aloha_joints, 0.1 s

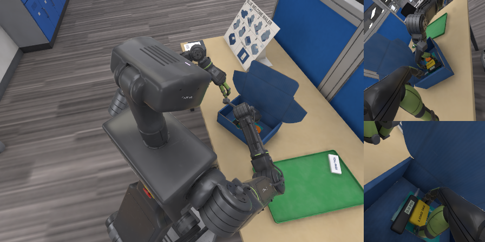R joints 44 9 -60 88 11 -84 58, 525 11 806, 0 -1 -100, 100 2 0, 59, tips 15 8 124, 24 82 126, 6 82 125, -10 43 56, -22 41 51. L joints 43 44 -31 99 82 -81 -49, 495 203 926, 17 0 -99, -17 98 -2, 96, tips 15 12 123, 23 -106 124, 6 -106 125, -10 -40 66, -22 -39 60. Torso joints 413. Base. Camera -75 -252 1664, 34 48 -81, 75 -66 -7
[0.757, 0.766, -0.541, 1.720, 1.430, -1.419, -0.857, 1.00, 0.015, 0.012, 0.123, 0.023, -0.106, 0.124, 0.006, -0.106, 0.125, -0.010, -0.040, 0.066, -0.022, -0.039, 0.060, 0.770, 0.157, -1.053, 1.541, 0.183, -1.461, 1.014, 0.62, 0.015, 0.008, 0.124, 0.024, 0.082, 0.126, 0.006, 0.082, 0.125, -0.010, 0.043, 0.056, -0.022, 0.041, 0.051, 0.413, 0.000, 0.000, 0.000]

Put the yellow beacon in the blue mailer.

[0.758, 0.766, -0.541, 1.723, 1.430, -1.420, -0.855, 1.00, 0.015, 0.013, 0.123, 0.023, -0.106, 0.124, 0.006, -0.106, 0.125, -0.010, -0.040, 0.066, -0.021, -0.039, 0.060, 0.769, 0.156, -1.053, 1.541, 0.183, -1.462, 1.015, 0.46, 0.016, 0.021, 0.124, 0.023, 0.076, 0.125, 0.006, 0.074, 0.124, -0.010, 0.043, 0.055, -0.021, 0.041, 0.051, 0.413, 0.000, 0.000, 0.000]
